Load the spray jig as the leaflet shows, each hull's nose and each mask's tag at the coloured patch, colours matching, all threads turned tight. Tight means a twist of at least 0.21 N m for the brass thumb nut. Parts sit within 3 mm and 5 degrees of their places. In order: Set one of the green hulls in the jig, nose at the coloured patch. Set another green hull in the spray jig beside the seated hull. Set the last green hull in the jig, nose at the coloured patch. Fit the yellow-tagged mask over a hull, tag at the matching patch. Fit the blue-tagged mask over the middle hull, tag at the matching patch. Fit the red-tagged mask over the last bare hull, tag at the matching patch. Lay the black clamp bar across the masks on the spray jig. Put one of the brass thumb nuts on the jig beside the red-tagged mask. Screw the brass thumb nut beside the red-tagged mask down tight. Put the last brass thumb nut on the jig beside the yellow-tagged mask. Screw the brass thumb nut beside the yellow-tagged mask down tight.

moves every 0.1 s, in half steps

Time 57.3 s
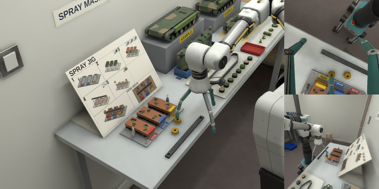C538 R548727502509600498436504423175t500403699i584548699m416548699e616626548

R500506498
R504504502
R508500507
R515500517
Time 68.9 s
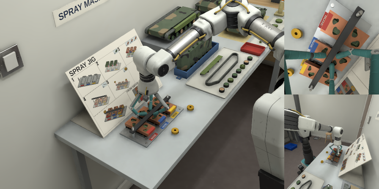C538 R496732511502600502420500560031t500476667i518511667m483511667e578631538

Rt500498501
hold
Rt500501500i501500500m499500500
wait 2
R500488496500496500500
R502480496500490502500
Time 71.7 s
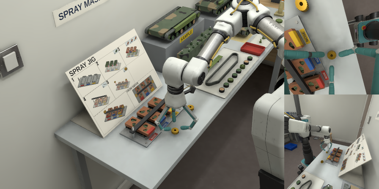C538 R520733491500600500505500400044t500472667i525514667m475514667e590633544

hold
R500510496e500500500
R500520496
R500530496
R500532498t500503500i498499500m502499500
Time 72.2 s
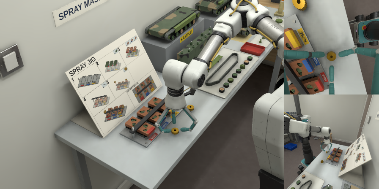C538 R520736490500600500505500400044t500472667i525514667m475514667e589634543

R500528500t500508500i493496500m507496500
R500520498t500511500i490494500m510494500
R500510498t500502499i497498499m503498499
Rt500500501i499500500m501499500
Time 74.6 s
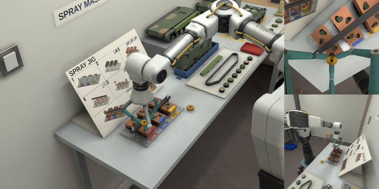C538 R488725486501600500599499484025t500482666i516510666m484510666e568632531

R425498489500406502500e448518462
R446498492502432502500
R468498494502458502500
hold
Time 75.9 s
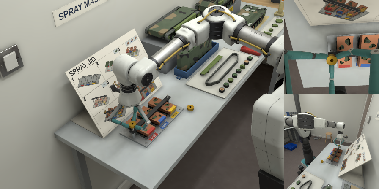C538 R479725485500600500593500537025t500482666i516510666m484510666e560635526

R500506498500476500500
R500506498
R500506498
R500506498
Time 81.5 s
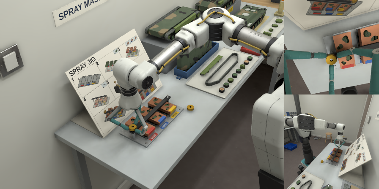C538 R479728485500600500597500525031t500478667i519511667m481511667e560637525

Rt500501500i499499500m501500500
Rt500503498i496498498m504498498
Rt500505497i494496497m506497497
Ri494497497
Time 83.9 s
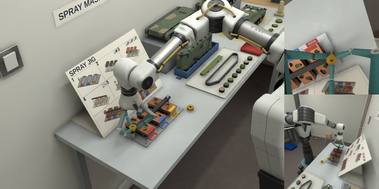C538 R479729485500600500402500519025t500481667i517510667m484510667e559627522

R500498498500650500500
R500498498500652500500e495476488
R500498498500652500500
R500498498500652500500e495474486
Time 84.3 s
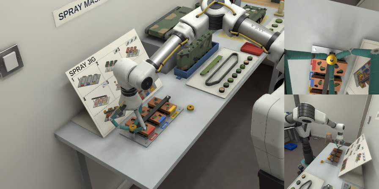C538 R479729485500600500454500589025t500481667i517509667m484510667e558623520

R500498498500650500500
Rt500502499i497498499m503498498
R500498498500502500500t500501500i499500500m501500500e502502502
R500498498500416500500t500499500i501501500m499500500e505516510
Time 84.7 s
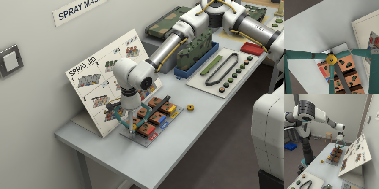C538 R479729485500600500493500600026t500480667i517510667m483510667e557619519

R500498498500368500500t500499500i502501500m499501500
R500498496500352500500t500498500i502501500m498502500e505528514
R502500498500350500500t500497500i503501500m498502500
R500498498500348500500t500495500i504502500m495503500
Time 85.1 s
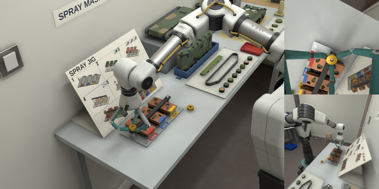C538 R479729485500600500420500560033t500477667i520511667m481512667e558624521

R500498498500350500500m496502500e501528510
R500498496500348500500
R500498496500350500500e503522508
R500500496500348500500
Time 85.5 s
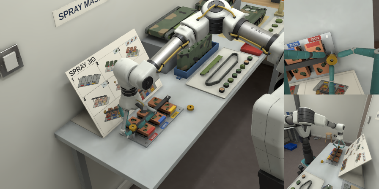C538 R479729485500600500403500475039t500474667i522513667m478513667e559628523

R498498498500350500500e504518506
R500498498500348500500
R500498498500350500500e502516504
R500498498500348500500
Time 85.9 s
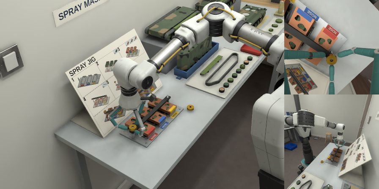C538 R479729485500600499460499409039t500474667i522513667m478513667e559631524

R500498498502350500500e502518504
R500500496500348500500e502516504
R500498496500348500500
R500498498500348500500e504512504
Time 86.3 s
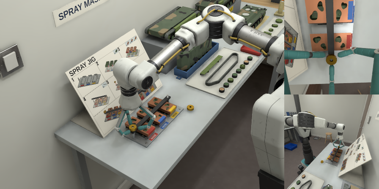C538 R479729485500600500547499412039t500474667i522513667m478513667e559634525

R500498498500350500500
R500498498500350502500e500510502
R500498496500350502500
R500498498500348502500t500505500i496498500m504497500
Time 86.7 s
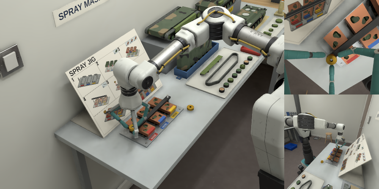C538 R479729485500600500598500481039t500474667i522513667m478513667e560636525

R500498498500348500500e502510502
R500498498502376500500t500505500i496498500m504497500
R500498498502424500500t500504500i496498500m504498500
R500498496t500502499i498499499m502499499
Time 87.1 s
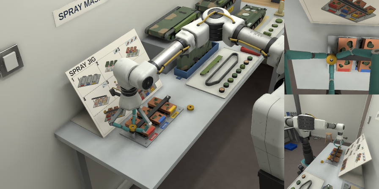C538 R479729485500600500589500545028t500480668i517510667m482510667e560637526

R500498498500490500500t500504498i496497498m504498498
Rt500505497i495497497m506497497
Rm505497497
Rt500506497i495496497m506497497
R500498498500510500500i495496498
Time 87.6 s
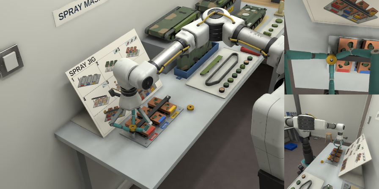C538 R479729485500600500588500547026t500481667i516510666m484510667e560637526

R500498498500550500500
R500498498500598500500t500505498e498496498
R500498498500632500500
R500498498500646500500t500504499i496499499m503496499e498490498
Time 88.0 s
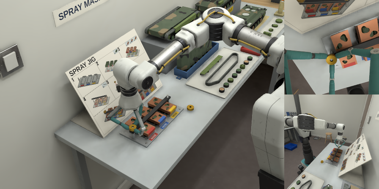C538 R479729485500600500600500492026t500481667i517509667m484511667e560637525

R500498498500650500500i495499498m503495498
R500498498500652500500t500505498m504495498e496488496
R500498498500652500500i494497498m506495497
R500498496500652500500
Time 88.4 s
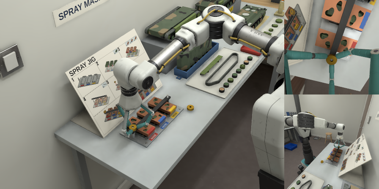C538 R479729485500600500556500417026t500481667i516510667m483510667e560634525

R500498498500652500500e496490496
R500498498500652498500i494497497
R500498498500650498500e496484494
R500498498500650500500
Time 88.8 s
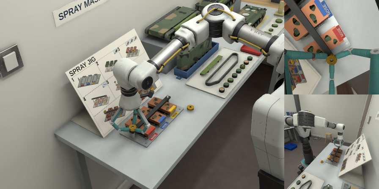C538 R479729485500600500470500405026t500481667i517509667m484510667e559632524

R500498498500652500500e496484494
R500498498500652500500
R500498498500652500500e496486494
R500498498500652500500
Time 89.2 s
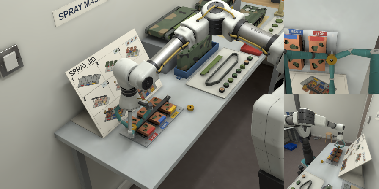C538 R479729485500600500407500464025t500481667i517509667m484510667e559630523

R502498498500652500500i494498497m505494497e498482494
R502498498500650500500
R500498498500650500500e493476487
R500498498500650500500
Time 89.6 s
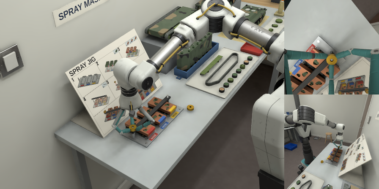C538 R479729485500600500414500550025t500481667i517510667m483509667e558626522

R500498498500652500500e495476488
R500498498500652500500
R500498498500652500500e495474486
R500498498500634500500t500504498i495498498m504497498
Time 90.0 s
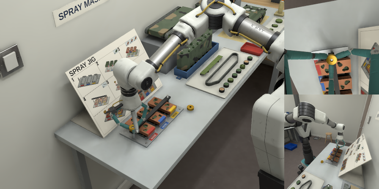C538 R479729485500600500485500599025t500481667i517510667m483508667e557622520

R500498498500552500500t500501499i498499499m502499499
R500498498500456500500t500499500i501500500m500501500e504510506
R500498498500386500500t500499500i501501500m499501500
R500498498500358500500t500498500i502501500m499501500
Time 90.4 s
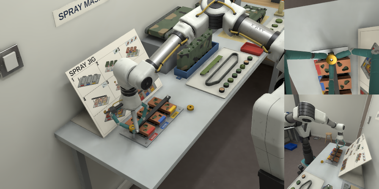C538 R479729485500600500464500593028t500479667i518510667m482510667e558621520

R502500496500350500500t500498500i502501500m498501500e505530514
R500498498500350500500t500495500i505503500m495503500
R500498498500350500500i504502500e503524510
R500498496500348500500
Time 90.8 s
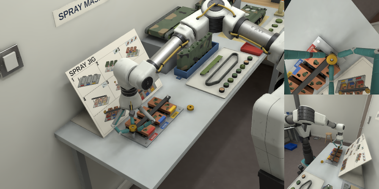C538 R479729485500600500405500530039t500474667i523513667m478512667e558626522

R500500498500348500500m499501500e503522508
R500500498500348500500
R498496498500350500500e504518506
R500498496500350500500
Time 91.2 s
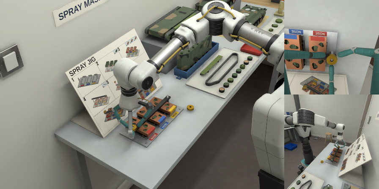C538 R479729485500600500417500444039t500474667i523513667m477513667e559630524

R500498498500350500500e500518504
R500498498500348500500
R500498498500348500500e500514502
R500500496500348500500
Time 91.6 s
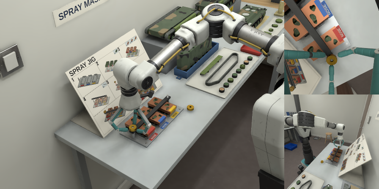C538 R479729485500600500492500400039t500474667i523513667m477513667e559633524

R500498496500350500500e504512504
R500498496500350502500
R500498498500350502500e500510502
R500498498500348500500
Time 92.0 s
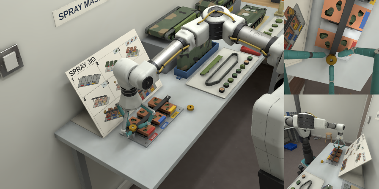C538 R479729485500600499573500432039t500474667i523513667m477513667e560635525

R500498498502348500500
R500498496500348500500t500502500i498499500m502499500e500514502
R500498498500350500500t500504500i496498500m504498500
R500498498500358500500t500504500m504498500e502508502
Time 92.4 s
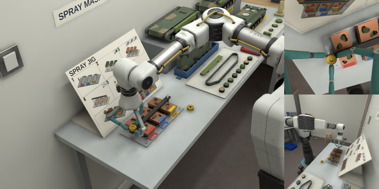C538 R479729485501600500599499514034t500477667i520512667m480511667e560637525

R500498498500398502500t500504500i496498500m504498500
Rt500504500i496498500m504498500
R500498498500482500500t500502499i498499499m502499499
Rt500503498i496498498m504498498
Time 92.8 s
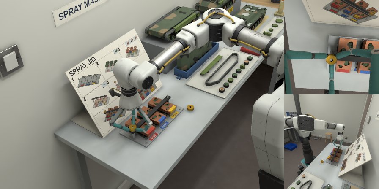C538 R479729485500600500588500547027t500480667i517510667m483510667e560638526

Rt500505497i495497497m506497497
hold
R500498496500526500500t500508496i492495496m510495495
R500498496500572500500t500512493i487492493m514492492
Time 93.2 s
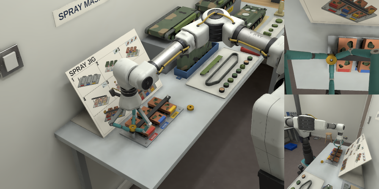C538 R479729485500600500592500539025t500481666i516509666m484510666e560638526

R500498498500614500500e498494498
R500498498502638500500t500511494m512491492
R500498498502646500500t500510495i487494494m511491493e500488498
R500498498502648500500i487495494
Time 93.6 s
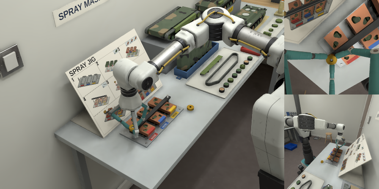C538 R479729485500600500592500462024t500482666i517508666m485510666e560636525

R500498498500648500500e500490498
R500498498500648500500t500509496i488495494m510491494
R500498498500648500500t500515491i481491489m517488488e500488498
R500498498500648500500t500519489i477489486m521485485
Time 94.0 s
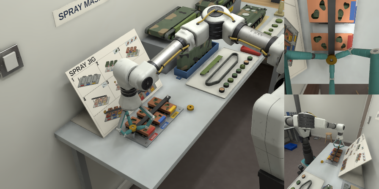C538 R479729485500600500530499404024t500482665i516508666m485510666e559635525

R498498498500648500500t500519488i477489485m522485484e496488496
R494496500502648500500i476489485
R490496501502648500500t500518489e491486489
R488496505502648500500m521484485e491490489
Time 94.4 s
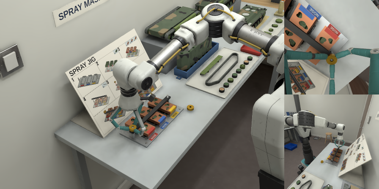C538 R479729485500600500445500416024t500482665i517508666m486510666e559632524

R489496507500648500500e495486492
R491496511500648500500e500484496
R495496512500648500500e498484496
R499496514502648500500e502482498
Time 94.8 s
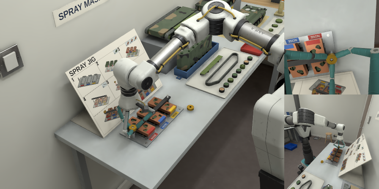C538 R479730486499600499401499488024t500481665i518507666m487510666e559629523

R503496512502648498500i473491484m518484485e502478496
R505496512500648498500e500480496
R509496511500648498500e502478496
R511496509500648500500e502478496
